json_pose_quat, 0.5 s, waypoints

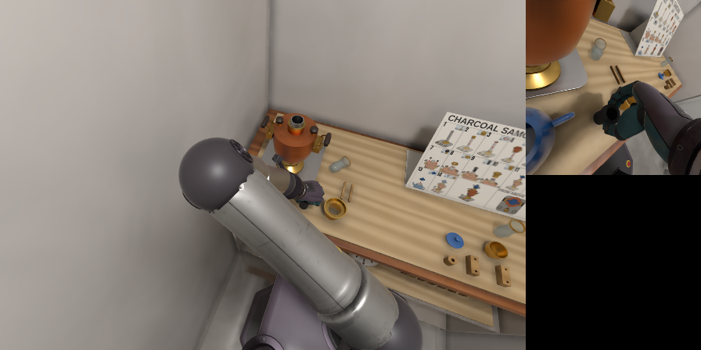R 405 165 77, 0 0 -100, 63 -78 0, 36, tips 15 21 124, 24 71 125, 7 72 125, -10 40 64, -21 39 57. Base. Camera 5 180 858, 48 18 -86, 35 -94 0
{"arm": {"position": [0.405, 0.165, 0.077], "rotation": [0.001, 0.943, 0.331, 0.000], "gripper": 0.036, "thumb": [0.015, 0.021, 0.124], "index": [0.024, 0.071, 0.125], "middle": [0.007, 0.072, 0.125], "ring": [-0.010, 0.040, 0.064], "little": [-0.021, 0.039, 0.057]}, "base": [0.000, 0.000, 0.000]}

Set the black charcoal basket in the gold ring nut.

{"arm": {"position": [0.405, 0.165, 0.096], "gripper": 0.020, "thumb": [0.016, 0.038, 0.121], "index": [0.023, 0.061, 0.123], "middle": [0.005, 0.062, 0.123], "ring": [-0.010, 0.040, 0.060], "little": [-0.021, 0.040, 0.054]}}
